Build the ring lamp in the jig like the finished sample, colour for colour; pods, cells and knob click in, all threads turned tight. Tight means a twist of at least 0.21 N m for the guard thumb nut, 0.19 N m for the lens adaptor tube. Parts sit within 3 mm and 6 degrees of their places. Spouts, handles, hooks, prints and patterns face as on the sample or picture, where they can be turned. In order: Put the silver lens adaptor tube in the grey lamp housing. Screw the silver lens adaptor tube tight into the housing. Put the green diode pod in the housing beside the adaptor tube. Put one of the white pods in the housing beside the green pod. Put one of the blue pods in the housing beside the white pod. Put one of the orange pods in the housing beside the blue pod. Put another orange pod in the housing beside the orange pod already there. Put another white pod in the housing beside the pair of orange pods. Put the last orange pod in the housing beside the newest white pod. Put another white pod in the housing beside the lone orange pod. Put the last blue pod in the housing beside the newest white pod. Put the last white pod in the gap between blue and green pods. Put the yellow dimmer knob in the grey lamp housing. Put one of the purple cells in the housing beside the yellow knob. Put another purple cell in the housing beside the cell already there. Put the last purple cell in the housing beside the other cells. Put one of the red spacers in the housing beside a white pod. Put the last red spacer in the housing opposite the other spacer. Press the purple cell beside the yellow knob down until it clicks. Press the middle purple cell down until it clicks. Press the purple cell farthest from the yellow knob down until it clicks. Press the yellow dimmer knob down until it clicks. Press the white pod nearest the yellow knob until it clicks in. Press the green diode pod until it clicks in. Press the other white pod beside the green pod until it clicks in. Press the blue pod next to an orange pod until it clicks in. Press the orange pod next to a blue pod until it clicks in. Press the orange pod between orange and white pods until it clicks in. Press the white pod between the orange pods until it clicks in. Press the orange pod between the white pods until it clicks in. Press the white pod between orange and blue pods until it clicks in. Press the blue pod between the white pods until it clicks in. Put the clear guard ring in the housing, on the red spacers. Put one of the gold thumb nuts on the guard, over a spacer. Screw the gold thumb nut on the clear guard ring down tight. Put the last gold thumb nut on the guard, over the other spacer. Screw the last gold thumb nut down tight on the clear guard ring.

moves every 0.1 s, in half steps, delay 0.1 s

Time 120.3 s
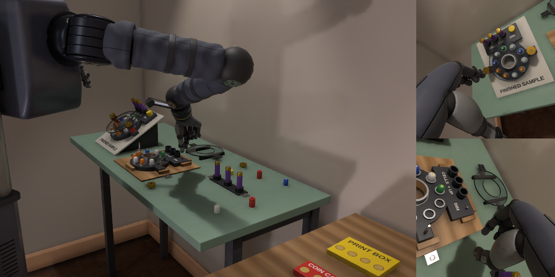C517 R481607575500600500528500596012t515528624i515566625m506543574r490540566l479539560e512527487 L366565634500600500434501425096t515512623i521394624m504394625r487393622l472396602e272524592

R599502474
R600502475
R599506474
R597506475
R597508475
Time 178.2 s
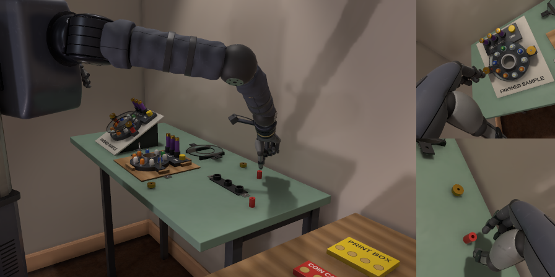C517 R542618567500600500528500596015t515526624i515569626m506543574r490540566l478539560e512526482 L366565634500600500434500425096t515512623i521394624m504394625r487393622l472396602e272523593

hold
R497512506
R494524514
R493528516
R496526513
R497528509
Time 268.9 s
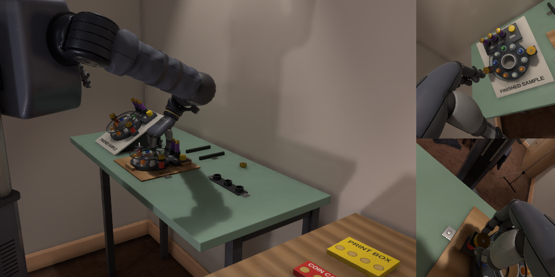C517 R455616580501600499412500452010t514529624i515565625m507544570r490540562l479540556e493549520 L366565634500600500434501425096t515512623i521394624m504394625r487393622l472396602e272523592

R501500501501606501500t503519494i503480493m500500497r500501497l500500498
R501500501501606499500t504520493i504478492m500500497l500500498
R503500500501604499500m500500497r500501497l500500498
R503498500501596501500m500500497l500501498
R500500500501588501500e511510435
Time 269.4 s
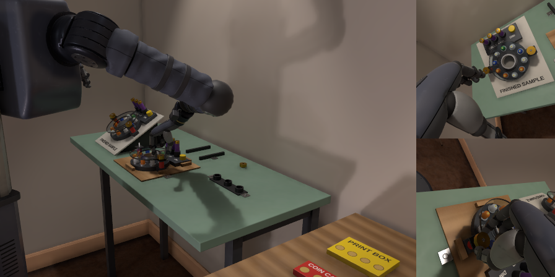C517 R455616580501600499410501544009t514530623i516565625m507544565r490541558l478541552e502550498 L366565634500600500434501425096t515512623i521394624m504394625r487393622l472396602e272523592

R500500500503572500500m500501498r500501499l500501499e501520448
R500498500503550500500e494524463
R501498501500538500500e488528472
R500498503500534500500t508520493r500501499e473550470
R497498503501532499500e442588462
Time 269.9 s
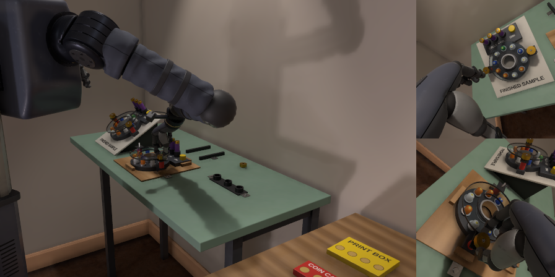C517 R455616580500600500445500583010t512529623i517564625m507545562r490542556l478542551e499558488 L366565634500600500434501425096t515512623i521394624m504394625r487393622l472396602e272523592

R499498501501532499500e409614458
R501498501500536500500t508522493i501481493e380622466
R501498501500546500500e341624476
R501498501500556497500t509521493e312610489
R504498499500560497500t510521494i503482494e306582506
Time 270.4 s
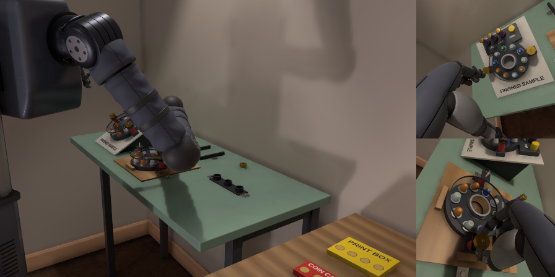C517 R455616580499600500477499597010t512529624i515563625m507545562r490543556l478542551e464589480 L366565634500600500434500425096t515512623i521394624m504394625r487393622l472396602e272523592

R504500499499544499500t509519494i503483494e359544512
R504500499499520499500i502484495
hold
hold
R500500500500498500500t510518495
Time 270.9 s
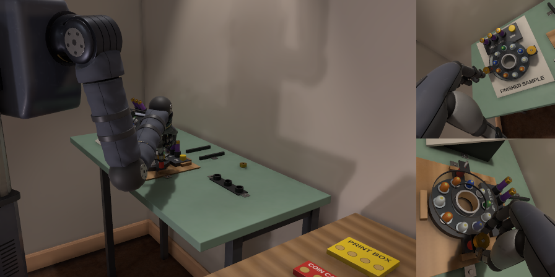C517 R455616580499600500502500600010t512529624i516564625m507545562r490543556l478542551e446594482 L366565634500600500434501425096t515512623i521394624m504394625r487393622l472396602e272523592

R500498500501486499500t505508498i500492498
R500498500501468499500t500499500i501500500
R499500501500438500500t500498500i501501500
R499500501500414500500t499497500i500503500
R500500500500402500500t499497500i500503500
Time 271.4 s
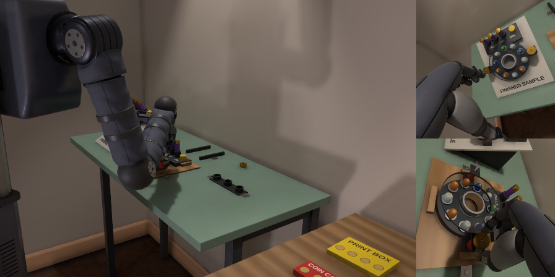C517 R455616580500600500470500595014t513527624i517566626m507545562r490543556l478542551e459591484 L366565634500600500434501425096t515512623i521394624m504394625r487393622l472396602e272523593

R500498500499398501500t500495500i499505500m500499503r500499502l500499502
R499498501499396501500t502496501i499505500m500499506r500499504l501498503
R499498501500396503500m499500507r500497505l501498506e543462576
R499498501500398503500i499501500m499500506r500499506l500500504
R499498501500406503500t501500500m500500506l500500503
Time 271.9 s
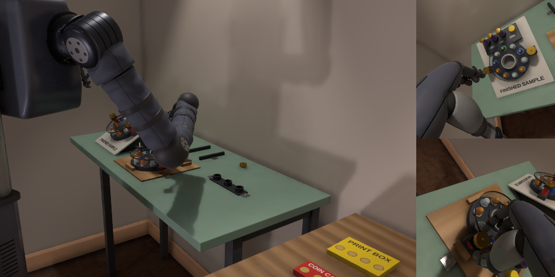C517 R455617580501600500405501532022t514521625i515573626m506544569r490540560l479540556e474581501 L366565634500600500434501425096t515512623i521394624m504394625r487393622l472396602e272523592

R501498501501442501500m500499504r500501503l500500502
R500498500500478500500m500500502r500500502
Rm500500501r500500502l500500501
Rl500500501
Rt500505500i500495500l501499501
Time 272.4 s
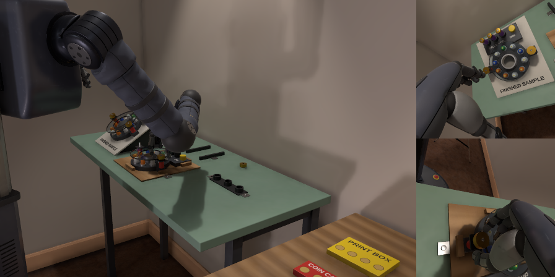C517 R455616580500600500400500497021t515522624i515572626m506543573r490541565l478540558e476577508 L366565634500600500434501425096t515512623i521394624m504394625r487393622l472396602e272523593

R500500500500504500500i500494500
R500500500500506500500t500505500i500494500
R500500500500506500500t500505500i500495500
R500500500500508500500t500502499i500496499
R501500499500518500500t501510497i501488496m500500498r500500498l500500499
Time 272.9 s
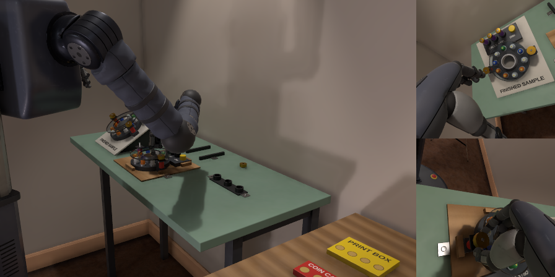C517 R455616580500600500400500500013t515527625i515567626m506543574r490541566l479539559e475578507 L366565634500600500434501425096t515512623i521394624m504394625r487393622l472396602e272523593

R501500499500532500500t502518494i503481493m500500497r500500497l500500497
R500500500500560500500t503521493i504478492m500500497e484528448
R500500500500588500500t504521493m500500497r500500497l501500497
R500498497501600499500t506521493m500500497r499500497
R500498497501596499500m500500497l501501498e454538427
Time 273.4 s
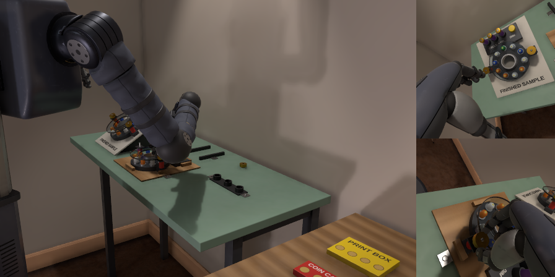C517 R455616580500600499414500551009t509530623i517564625m506543570r491540562l479539556e471585493 L366565634500600500434500425096t515512623i521394624m504394625r487393622l472396602e272523592

R501498499501562501500t511520494m500500497r500500497l500500498
R500498500501524501500
Rt515520494m500500497r500501497l500500498
hold
R501498499500502500500
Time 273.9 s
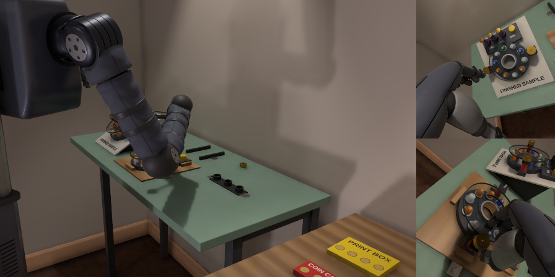C517 R455616580499600500437500578008t508530623i518563625m507543565r490541558l479539553e466588487 L366565634500600500434500425096t515512623i521394624m504394625r487393622l472396602e272523592

R501500499499510499500t515521493i500481493m500501498r500501499l500501499
R501500499499520499500
R501500499501532499500t517521493r500501499l500501499
R501500499501538499500i503482494m500501499r499501499l500501499
R501500499500528500500
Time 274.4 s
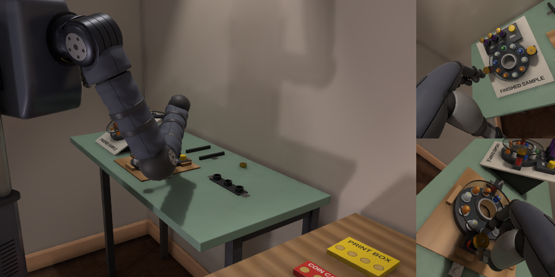C517 R455616580500600500451500587010t512529624i515564625m507544563r490542557l478541551e462590484 L366565634500600500434500425096t515512623i521394624m504394625r487393622l472396602e272523592

hold
hold
R500500500500510500500
R500500500500520500500
R500500500500532500500t515522492i501481493
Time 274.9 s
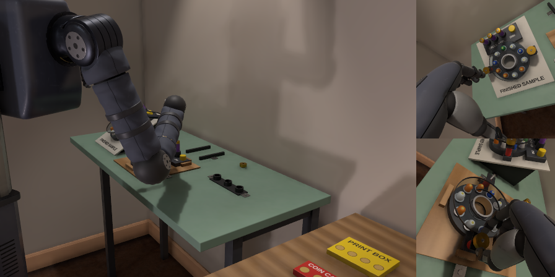C517 R455616580500600500462500592011t512529624i517564625m507545562r489543556l478541551e459591483 L366565634500600500434500425096t515512623i521394624m504394625r487393622l472396602e272523593

R497500497500538500500t511522492i502480493
R494498497500528500500t509521493i502482494
hold
Rt510519494i503483495
Rt509517494i502484495
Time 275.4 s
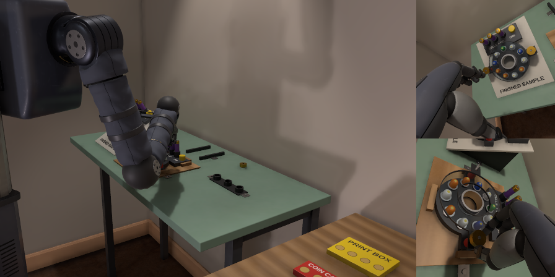C517 R456616580500600500482500598008t516531624i515563625m507545562r489543556l478541551e454593482 L366565634500600500434500425096t515512623i521394624m504394625r487393622l472396602e272523593

R499500499500500500500t508516495i502485496
hold
Rt506515495
Rt504515495i502486495
Rt503512496i502488496
Rt501505499i500495499
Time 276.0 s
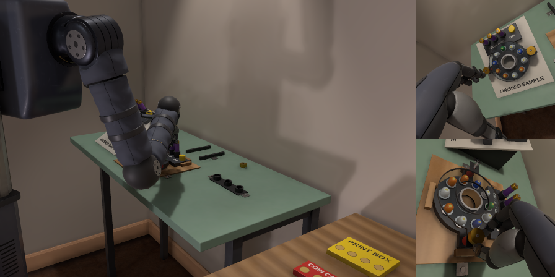C517 R457616580501600500483500598006t518532623i515561625m507545562r489543556l478541551e454593482 L366565634500600500434500425096t515512623i521394624m504394625r487393622l472396602e272523593

Rt500499500i500501500
Rt501498500i500502500
Rt501498500i500503500
Rt501497500i500504500
Rt500491500i500509500m500499504r500500503l500500502
Rt499489500i500509500m500499506r500499504l500499503
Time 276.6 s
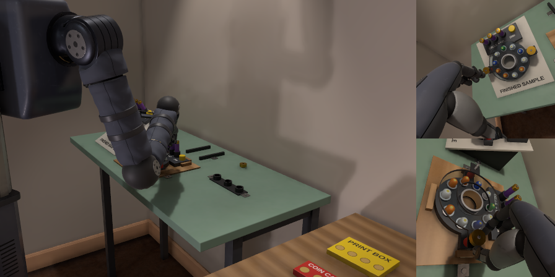C517 R456616580500600500482500598015t518527624i515568625m507545563r490542557l478541551e454593482 L366565634500600500434500425096t515512623i521394624m504394625r487393622l472396602e272523592

Rt498491500i500506500m500500506r500498507l501498506
Rt498497500i500501500m500500506
R501498501t498501500m500500505r500501503l500500503
R497478500m500499505r500500502l500500502
R494452500r500500502
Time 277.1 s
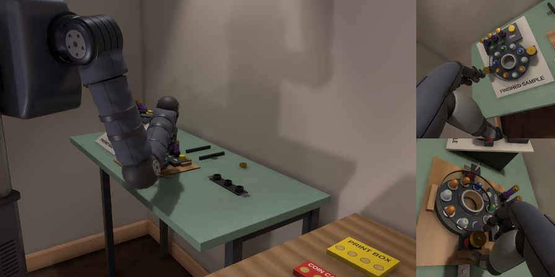C517 R456615580500600500482500598024t515520624i515573625m507544573r490541564l478540557e454593482 L366565634500600500434500425096t515512623i521394624m504394625r487393622l472396602e272523592

R499424501r500499502
R509410503l501500501
R523428505l501500501
R534460508r500500501
R527484507
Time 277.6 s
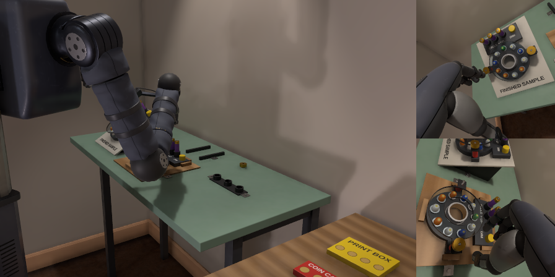C517 R460597581501600500482500598023t515520624i515573625m507543574r490540566l479539559e459590491 L366565634500600500434501425096t515512623i521394624m504394625r487393622l472396602e272523592

R511496503
R503500500
hold
hold
R499500501
R497498503501496501500
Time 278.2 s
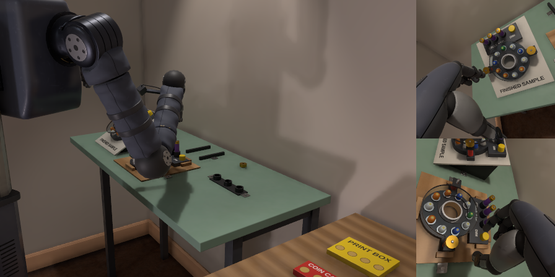C517 R461596581500600500482500598023t515520624i515573625m507543574r490541566l479539559e460590492 L366565634500600500434501425096t515512623i521394624m504394625r487393622l472396602e272523593

R492496506504492501500e510496499
R487494510509490503500e513496496
R485492513510486504500e511496497
R480490517511482506500e511496500
R475488520516480507500e514494500
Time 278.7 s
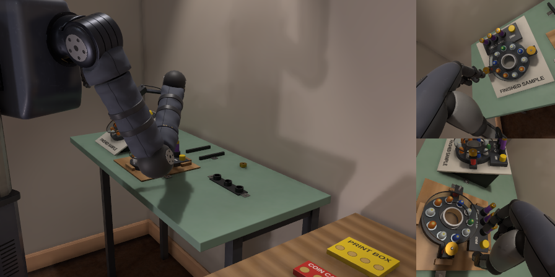C517 R458595584498600506473493596023t515520624i515573625m507543574r490541566l479539559e463589491 L366565634500600500434501425096t515512623i521394624m504394625r487393622l472396602e272523592

R470484521520478508500e516494498
R469480523521476510500e517492497
R466476523524474513500e520490497
R465470524527474513500e523488497
R465466524530476515500e523488497
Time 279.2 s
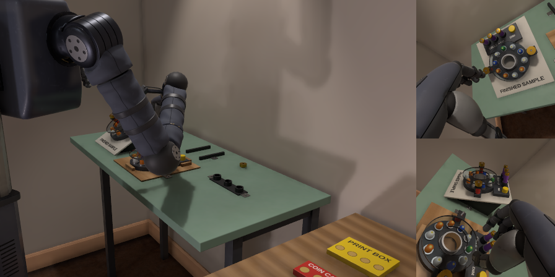C517 R449590591486596523454473585023t515520624i515573625m507543574r490541566l479539559e468586491 L366565634500600500434501425096t515512623i521394624m504394625r487393622l472396602e272523592

R466462523530478518500e524488496
R470456521531482520500e527486496
R476450521534486522500e528484494
R486448523534490525500e528484494
R496446524533496527500e530482496
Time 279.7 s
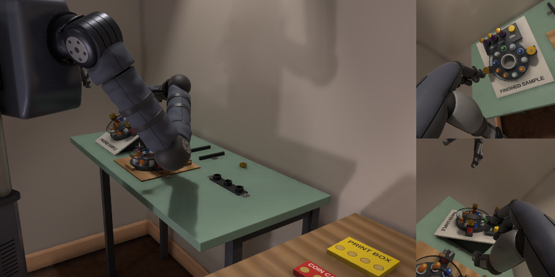C517 R441577598465582546448442563023t515520624i515573625m507543574r490541566l479539559e475582490 L366565634500600500434500425096t515512623i521394624m504394625r487393622l472396602e272523592

R507446527530502529500e530480496
R524448530527510530500e530478493
R541450532524518530500e530478493
R557458534520524528500e531478491
R574468536516532527500e531476491
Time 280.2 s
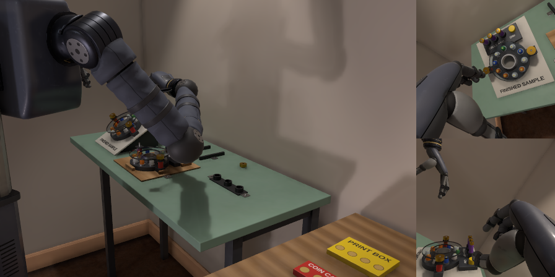C517 R446562607453556568471417548023t515520624i515573625m507543574r490541566l479539559e484576488 L366565634500600500434501425096t515512623i521394624m504394625r487393622l472396602e272524592

R589480538509540525500e530474490
R603496535502544524500e528472488
R618516529493548521500e528472488
R627532522485552518500
R633548513477554514500e525472489
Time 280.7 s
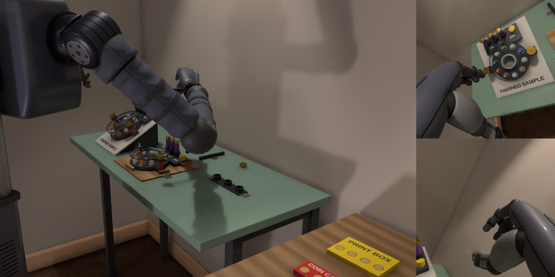C517 R475561616473547584508414550023t515520624i515573625m507543574r490541566l479539559e492568485 L366565634500600500434501425096t515512623i521394624m504394625r487393622l472396602e272523592

R637556503472554509500e523472491
R633564493466552503500e521476496
R623562486462546496500e517480503
R612554481460538492500e513484507
R590546480459528490500e507486513
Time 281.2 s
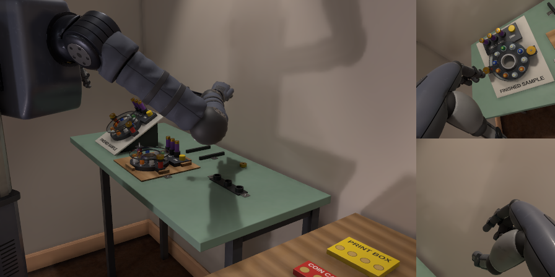C517 R511577614508569572538431562023t515520624i515573625m507543574r490541566l479539559e497562485 L366565634500600500434500425096t515512623i521394624m504394625r487393622l472396602e272524592

R572542478457518489500e504490516
R554536477458510492500e504492518
R538536476459502496500e504492516
R527532476460496497500e503492517
R515530476462490499500e503492517
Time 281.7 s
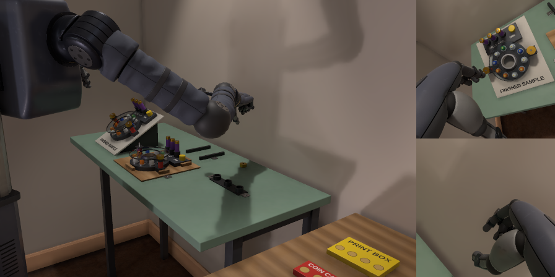C517 R527589607519590540542456580023t515520624i515573625m507543574r490541566l479539559e498560489 L366565634500600500434501425096t515512623i521394624m504394625r487393622l472396602e272523592

R504524476465484502500e504492516
R498520476468480504500e504492513
R491516477472478506500e503492511
R489510480476476507500e502492513
R483506483480474506500e503494511
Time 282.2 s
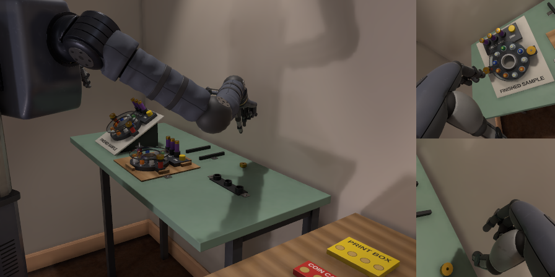C517 R527595600511598514528484595023t515520624i515573625m507543574r490541566l479539559e499558492 L366565634500600500434501425096t515512623i521394624m504394625r487393622l472396602e272523592

R482504485483474506500e503494511
R482502487486476506500e501494510
R483498489490476507500e501494510
R484496490493478507500
R487494493494482506500
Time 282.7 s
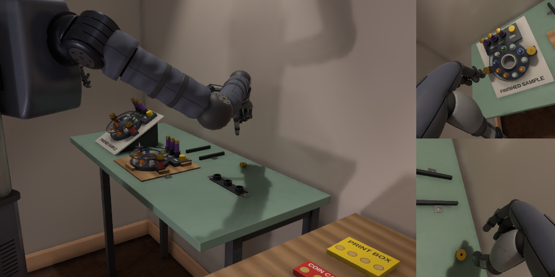C517 R522596596504600503506497600023t515520624i515573625m507543574r490541566l479539559e500556494 L366565634500600500434501425096t515512623i521394624m504394625r487393622l472396602e272523593

R489496494496484504500
R490496496497488503500
R493498496497492503500
R496498499500494503500
hold
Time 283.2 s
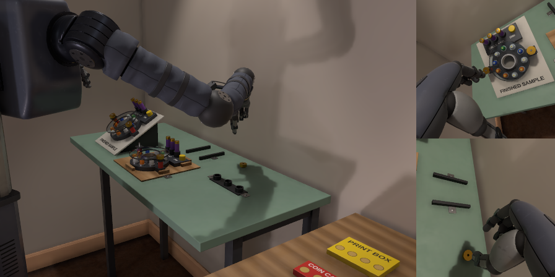C517 R519595594500600500494500600023t515520624i515573625m507543574r490541566l479539559e500555495 L366565634500600500434500425096t515512623i521394624m504394625r487393622l472396602e272523593

R500500500500500500500
hold
hold
R508518500
R517538503
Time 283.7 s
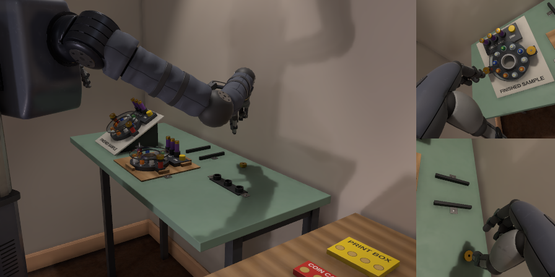C517 R520596594500600500493500600023t515520624i515573625m507543574r490541566l479539559e500556496 L366565634500600500434501425096t515512623i521394624m504394625r487393622l472396602e272523593

R524558504
R528570505
R531576505
R530572507
R523558505
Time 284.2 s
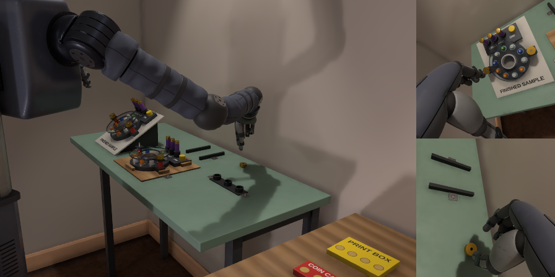C517 R527614596499600500493500600023t515520624i515573625m507543574r490541566l479539559e496559502 L366565634500600500434501425096t515512623i521394624m504394625r487393622l472396602e272523592

R517542503
R510522501
hold
hold
hold
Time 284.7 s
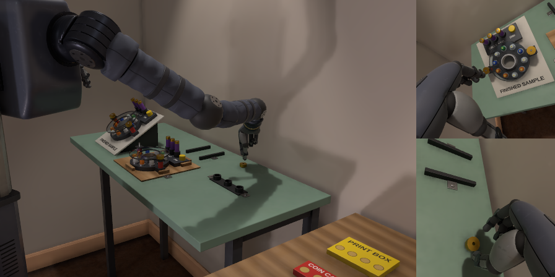C517 R530620596500600500493500600023t515520624i515573625m507543574r490541566l479539559e494560505 L366565634500600500434501425096t515512623i521394624m504394625r487393622l472396602e272523592

R499516501
R500532503
R500536503
R500530500
R500522500
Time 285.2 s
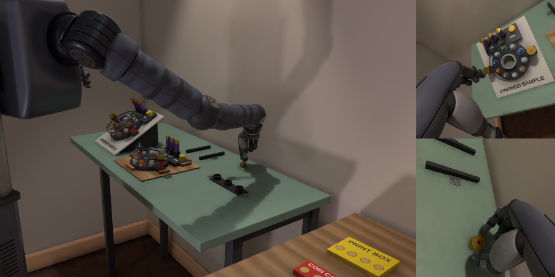C517 R529627597500600500493500600023t515520624i515573625m507543574r490541566l479539559e492561509 L366565634500600500434500425096t515512623i521394624m504394625r487393622l472396602e272523592

R500516500
hold
hold
hold
Rt500504500i500495500
hold
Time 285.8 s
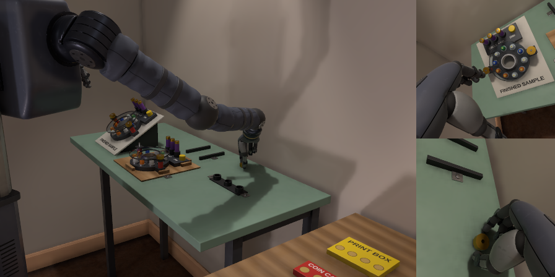C517 R529629597500600500493500600023t515520624i515573625m507543574r490541566l479539559e491562510 L366565634500600500434500425096t515512623i521394624m504394625r487393622l472396602e272523593

Ri500495500
Rt500503501i500495500
Ri500495500
Rt500503500i500495500
Rt500505500i500495500
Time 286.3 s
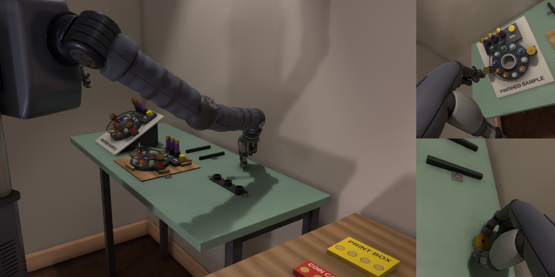C517 R529629597500600500493500600014t515525625i515565626m507543574r490541566l479539559e491562510 L366565634500600500434500425096t515512623i521394624m504394625r487393622l472396602e272523593

Rt500501500i500499500
Rt500506498i501494498m500500499r500500499
Rt501512497i502489497m500500497r500500497l500500498
Rt501516495i502486495
Rt501515496m500500497r500500497l501500497
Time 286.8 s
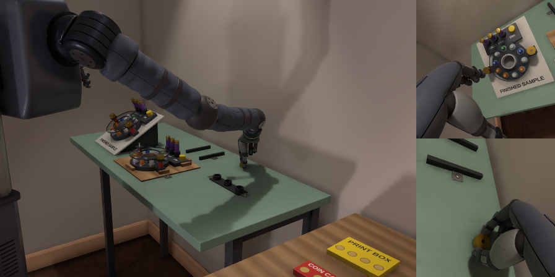C517 R530629597500600500493500600011t515527624i516563625m507543572r490541564l479539558e491562510 L366565634500600500434500425096t515512623i521394624m504394625r487393622l472396602e272523593

R494488500t501515496i502486495m500500497r500500497
R483466503m500500497l501501498
R463448506500498500500i502486496m500500497r500500497l500500498
R436440510500496500500
R417444513500494500500m500500497r500501497l500500498
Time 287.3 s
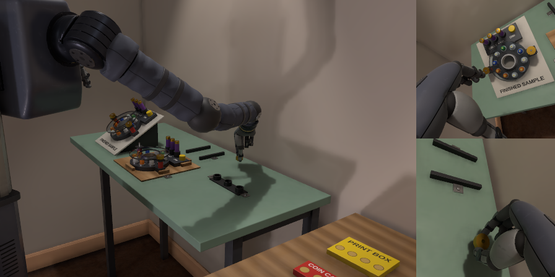C517 R522620598500600500492500600011t515528624i515563625m507544568r490540560l479540555e493562503 L366565634500600500434500425096t515512623i521394624m504394625r487393622l472396602e272523593

R408450516500492500500
R405458516500492500500m500500497r500501497l500501498
R404464518500494500500
R401470518499494501500
R401472518499492501500m500501498r500501499l500501499
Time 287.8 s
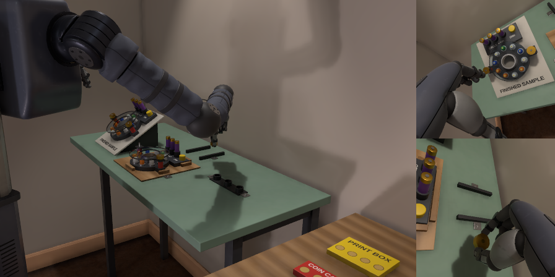C517 R496609603501600500486500599011t515528624i515563625m507544564r490541557l478541552e492565501 L366565634500600500434500425096t515512623i521394624m504394625r487393622l472396602e272523593

R400474519500492500500
R400476519501492501500
R400480519501492501500e482508527
R400484519500494500500
R397486519499494501500
